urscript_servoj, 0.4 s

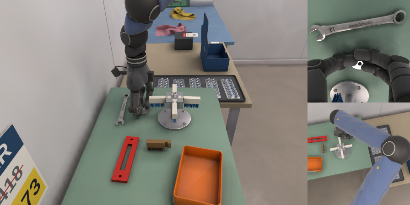R joints -26 129 4 105 -54 26 -112, 654 -629 886, 0 0 -100, -55 -84 0, 0, tips 0 -13 158, 15 0 154, -15 16 160. Torso joints 540. Base. Camera 767 -34 1360, -21 -78 -59, -96 29 -5
servoj([-0.4610, 2.2483, 0.0785, 1.8387, -0.9453, 0.4455, -1.9545])
rq_move(255)
set_thumb([0.000, -0.013, 0.158])
set_index([0.015, 0.000, 0.154])
set_middle([-0.015, 0.016, 0.160])
set_torso([0.540])
set_base([0.000, 0.000, 0.0000])

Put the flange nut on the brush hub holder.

servoj([-0.4362, 2.2580, 0.0739, 1.8366, -0.9585, 0.4667, -1.9603])
set_thumb([0.000, 0.010, 0.141])
set_index([0.015, -0.010, 0.148])
set_middle([-0.015, -0.010, 0.145])
set_base([0.000, 0.000, -0.0001])
